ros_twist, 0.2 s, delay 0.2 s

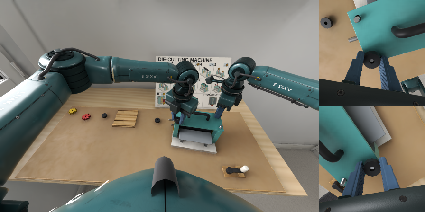R 467 -245 149, 0 0 -100, 88 -47 0, 27. L 426 -63 151, 0 0 -100, -64 -77 0, 28. Base. Camera 110 3 540, 71 2 -71, 3 -100 0

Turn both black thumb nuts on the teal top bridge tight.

right_twist: {linear: {x: 0.000, y: 0.000, z: 0.000}, angular: {x: 0.00, y: 0.01, z: 0.49}}
right_gripper: {position: 0.000}
left_twist: {linear: {x: 0.002, y: 0.000, z: 0.002}, angular: {x: 0.00, y: 0.00, z: 0.49}}
left_gripper: {position: 0.000}
cmd_vel: {linear: {x: 0.000, y: 0.000}, angular: {z: 0.00}}
